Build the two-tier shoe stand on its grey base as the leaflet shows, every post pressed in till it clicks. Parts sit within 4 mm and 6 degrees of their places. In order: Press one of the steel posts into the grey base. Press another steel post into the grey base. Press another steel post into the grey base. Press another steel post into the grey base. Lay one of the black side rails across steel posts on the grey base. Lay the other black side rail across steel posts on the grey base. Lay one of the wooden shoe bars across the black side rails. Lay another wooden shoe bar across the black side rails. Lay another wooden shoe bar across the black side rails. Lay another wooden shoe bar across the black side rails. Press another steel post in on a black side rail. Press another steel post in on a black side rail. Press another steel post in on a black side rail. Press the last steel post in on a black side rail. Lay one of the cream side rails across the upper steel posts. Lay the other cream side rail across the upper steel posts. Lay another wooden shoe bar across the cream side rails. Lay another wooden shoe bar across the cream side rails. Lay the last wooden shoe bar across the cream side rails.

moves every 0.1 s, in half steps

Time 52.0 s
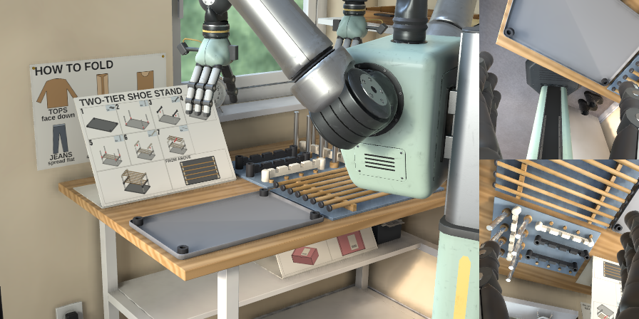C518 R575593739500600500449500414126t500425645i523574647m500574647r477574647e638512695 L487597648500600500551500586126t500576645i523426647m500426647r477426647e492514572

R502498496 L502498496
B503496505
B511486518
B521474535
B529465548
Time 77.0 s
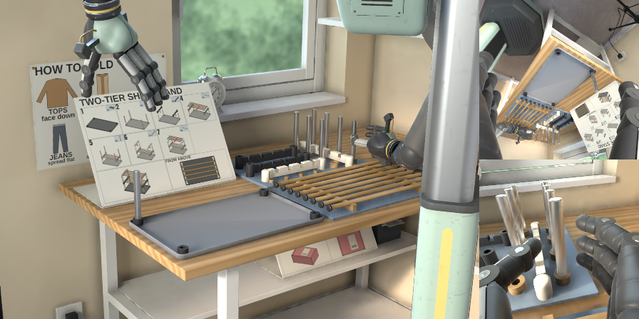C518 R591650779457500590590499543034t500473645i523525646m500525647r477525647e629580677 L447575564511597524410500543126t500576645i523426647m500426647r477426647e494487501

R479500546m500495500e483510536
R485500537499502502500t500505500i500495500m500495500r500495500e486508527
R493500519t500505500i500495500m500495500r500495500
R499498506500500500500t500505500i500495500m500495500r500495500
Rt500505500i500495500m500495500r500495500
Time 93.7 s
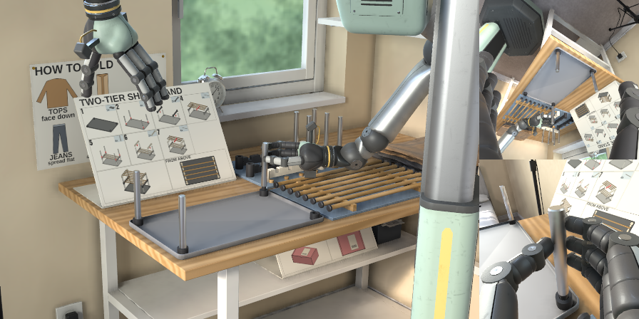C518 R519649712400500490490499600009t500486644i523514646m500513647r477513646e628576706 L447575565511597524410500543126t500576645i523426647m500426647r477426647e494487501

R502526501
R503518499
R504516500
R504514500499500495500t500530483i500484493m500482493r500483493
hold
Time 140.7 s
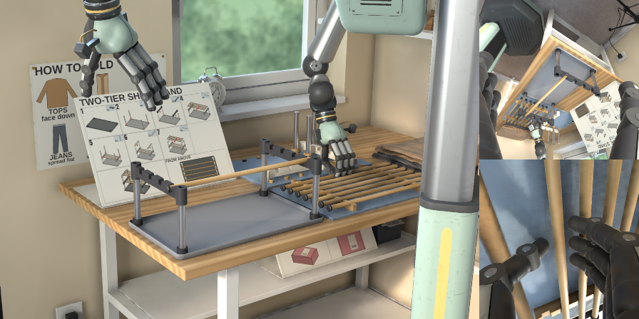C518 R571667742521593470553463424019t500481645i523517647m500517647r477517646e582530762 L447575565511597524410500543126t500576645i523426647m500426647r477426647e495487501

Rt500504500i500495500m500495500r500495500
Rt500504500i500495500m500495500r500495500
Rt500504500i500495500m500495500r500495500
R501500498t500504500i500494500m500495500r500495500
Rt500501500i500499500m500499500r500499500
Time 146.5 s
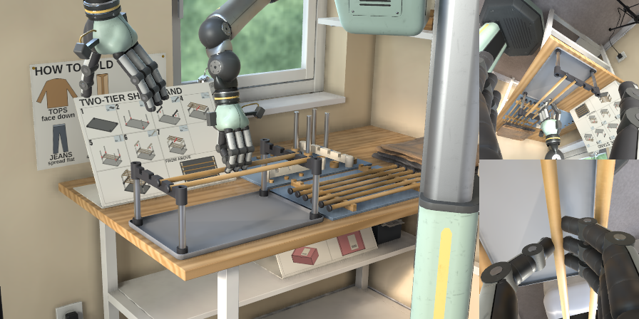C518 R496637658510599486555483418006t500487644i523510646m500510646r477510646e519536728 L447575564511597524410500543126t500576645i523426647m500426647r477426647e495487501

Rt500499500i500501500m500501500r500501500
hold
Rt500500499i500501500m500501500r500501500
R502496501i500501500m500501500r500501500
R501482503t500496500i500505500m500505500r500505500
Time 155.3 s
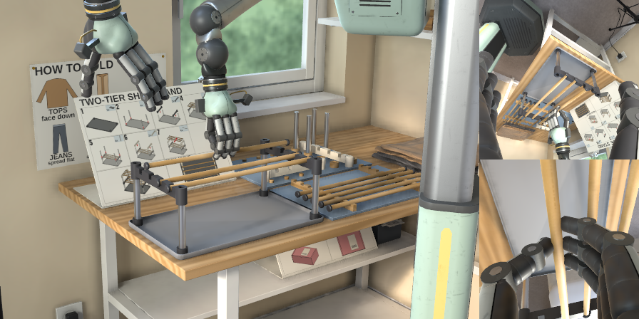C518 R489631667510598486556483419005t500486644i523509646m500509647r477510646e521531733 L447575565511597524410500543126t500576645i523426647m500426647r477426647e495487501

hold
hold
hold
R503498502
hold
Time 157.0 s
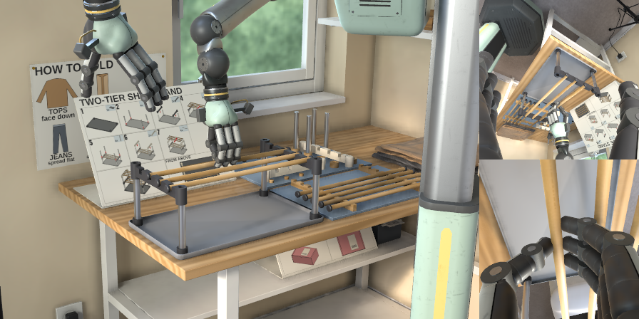C518 R490637668510599486555483418007t500485644i523510647m500510647r477510646e521535731 L447575564511597524410500543126t500576645i523426647m500426647r477426647e495487501

hold
Ri500501500m500501500r500501500
R502496501t500500499
R500480504t500498500i500503500m500503500r500503500
R500462507t500493500i500509500m500509500r500509500
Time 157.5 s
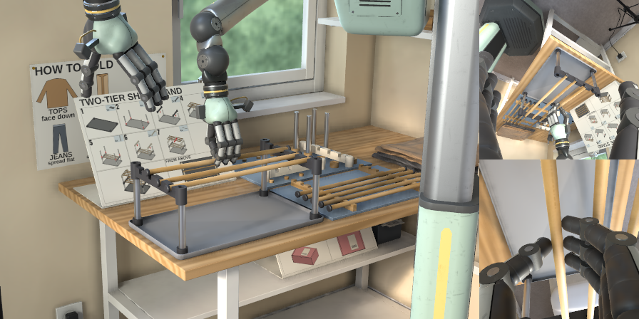C518 R489634668510599486555483418012t500483644i523512647m500512647r477513647e521534732 L447575565511597524410500543126t500576645i523426647m500426647r477426647e495487501

R511440513498500499500t500488500i500512499m500511499r500511499
R529430522498500496500t500491501i500509500m500509500r500509500
R552442541496498495500t500496500m500505500e538464553
R575466557495498497500e560474564
R586490566495500497500t500501500e576486567
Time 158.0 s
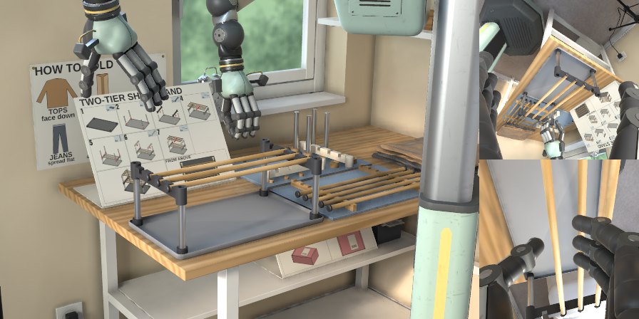C518 R502621678512598483556480419030t500475645i523522647m500522647r477523646e530525744 L447575564511596524410500543126t500576645i523426647m500426647r477426647e495487501

R590506568495500497500
R588516567495500497500
R588518567496500495500
R589520565
R589520565497500498500
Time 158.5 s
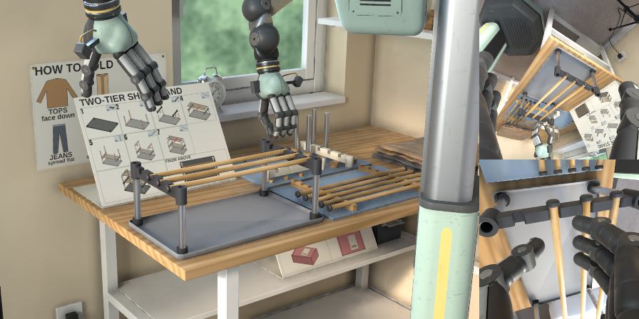C518 R526625695515597480555475420029t500475645i523522647m500522647r477523646e555524759 L447575565511597524410500543126t500576645i523426647m500426647r477426647e495487501

R589518565495500497500
R590518568
R588520567497500498500
R588520567497500498500
R588520567498500496500
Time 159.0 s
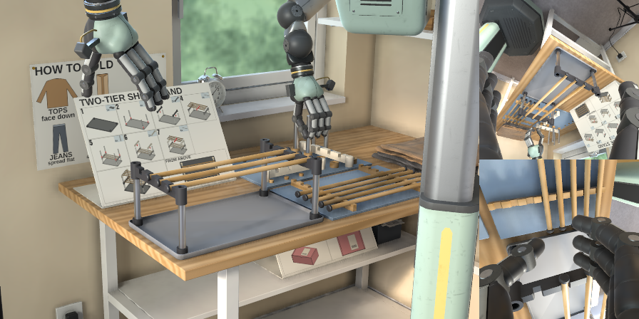C518 R550631713517596476554471421029t500475645i523522647m500522647r477523646e584519765 L447575565511597524410500543126t500576645i523426647m500426647r477426647e495487501

R587520564498500496500
R587526564495500497500
R584536562
R576554553497500498500
R568572543495500497500
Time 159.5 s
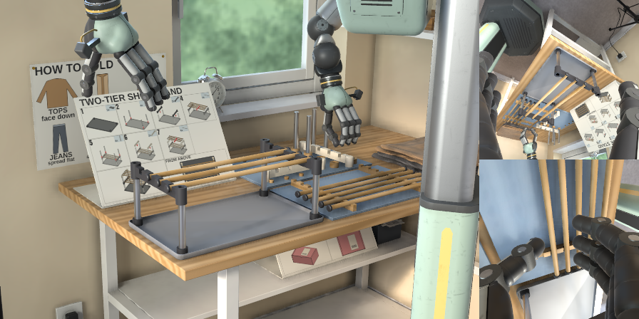C518 R572642729520594472553466422029t500475645i523522647m500522647r477523646e600514764 L447575565511597524410500543126t500576645i523426647m500426647r477426647e495487501

R549584527495500497500
R534584513498500496500e455540501
R520570505e453536500
R506546501500500500500e469528498
R505524496
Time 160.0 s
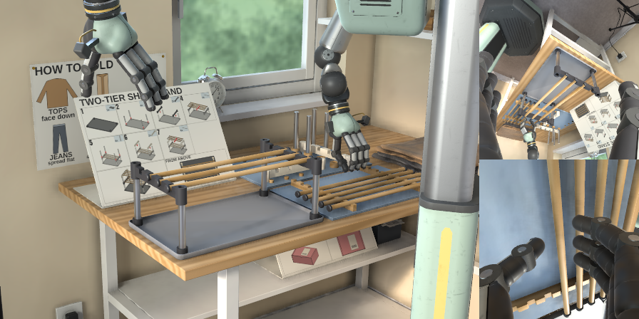C518 R578660732522593470553463423029t500475645i523522647m500522647r477523646e591523764 L447575565511597524410500543126t500576645i523426647m500426647r477426647e495487501

hold
hold
hold
R500498500
hold
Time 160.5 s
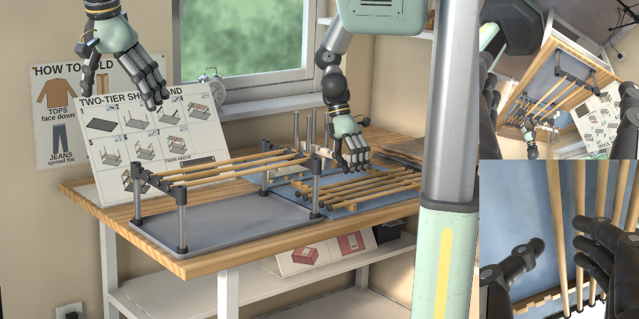C518 R578660732522593470553463423029t500475645i523522647m500522647r477523646e591524763 L447575565511597524410500543126t500576645i523426647m500426647r477426647e495487501

hold
R499498497
hold
hold
hold
R506516494500498500500t500503500i500496500m500496500r500497500
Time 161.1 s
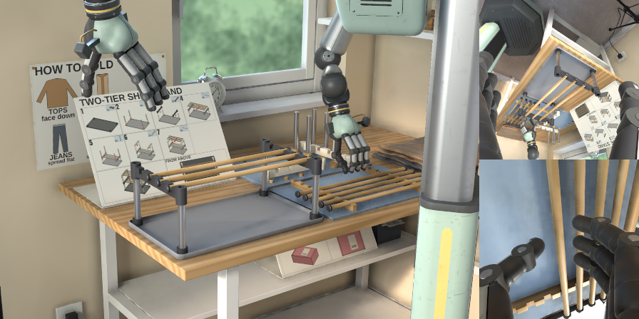C518 R578660732522593470553463423029t500475645i523522647m500522647r477523646e591524763 L447575565511597524410500543126t500576645i523426647m500426647r477426647e495487501

R509534489499498502500t500504500i500495500m500495500r500495500
R511536486t500504500i500495500m500495500
R509526489t500504500i500495500m500495500r500495500
R506514494500500500500t500504500i500495500m500495500r500495500
Rt500504500i500495500m500495500r500495500
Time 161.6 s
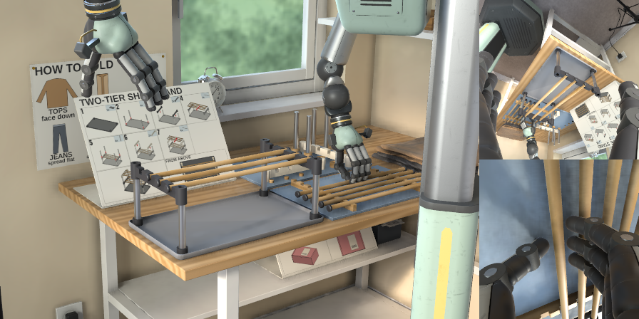C518 R580668729521593470554463424017t500481645i523515647m500515647r477516647e587530762 L447575565511597524410500543126t500576645i523426647m500426647r477426647e495487501

Rt500504500i500494500m500495500r500495500
Rt500504500i500494500m500495500r500495500
Rt500504500i500494500m500495500r500495500
Rt500502501i500497500m500494500r500495500
Rt500499500i500499499m500499499r500495500
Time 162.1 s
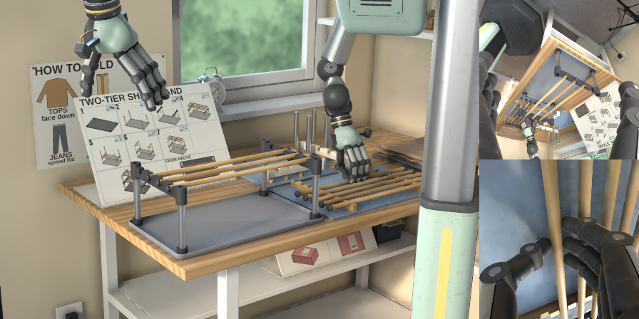C518 R580667729522593470553463424009t500483645i523510648m500510648r477510647e587530762 L447575565511597524410500543126t500576645i523426647m500426647r477426647e495487501

Rt500506498i500495498m500496498r500497499
R502498501t500519491i500489495m500490495r500492496
R502482501t500529484i500483493m500484493r500486493
R500458500t500531482i500482492m500483492r500485492
R497432505503502499500r500484492
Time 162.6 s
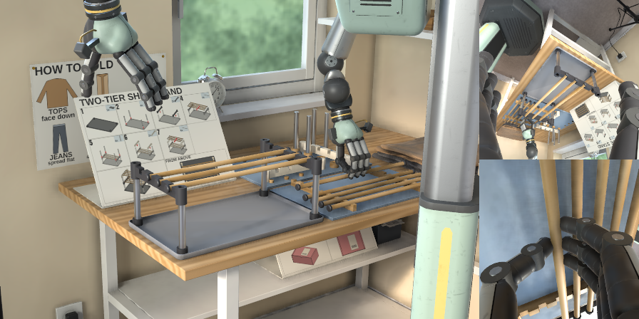C518 R580661729521593470553463424006t500486644i523509647m500509646r477509646e590526763 L447575565511597524410500543126t500576645i523426647m500426647r477426647e495487501

R492414509504504500500
R490402513504504500500t500529483
R487394513504506500500
R486390515504506500500
R486394512503504499500
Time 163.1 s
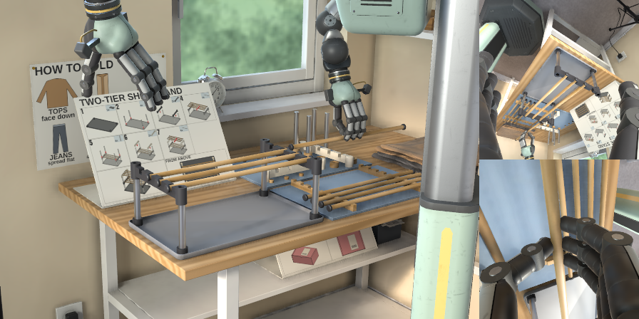C518 R576634733519595474550467420006t500486644i523509647m500509646r477509646e607510763 L447575565511597524410500543126t500576645i523426647m500426647r477426647e495487501

R479396508503506499500
R467402501505506499500
R445422483505504499500
R424446464503502499500
R410472453503502499500
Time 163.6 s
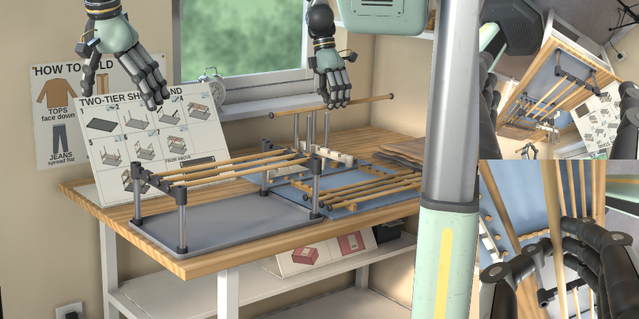C518 R562614729518596477547471417006t500486644i523509647m500509646r477509646e610506762 L447575565511597524410500543126t500576645i523426647m500426647r477426647e494487501

R408490447503502499500
R407502442
R408506440502500501500e383532509
R410510441e381528501
R410510441502498504500e383522493
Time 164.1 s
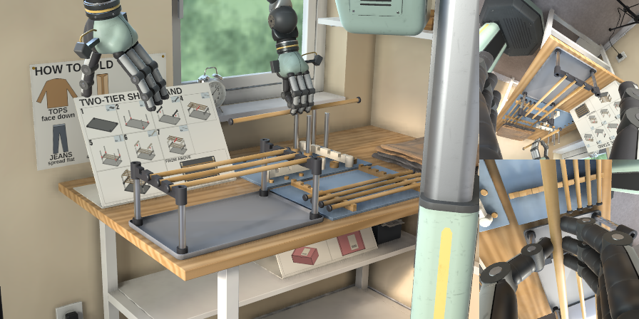C518 R536616714518596478546472416006t500486644i523509647m500509646r477509646e582515765 L447575565511597524410500543126t500576645i523426647m500426647r477426647e495487501

R412514440502498504500e386526483
R411514442504496505500
R411518442502496504500
R411518442504496505500
R416520442503494507500
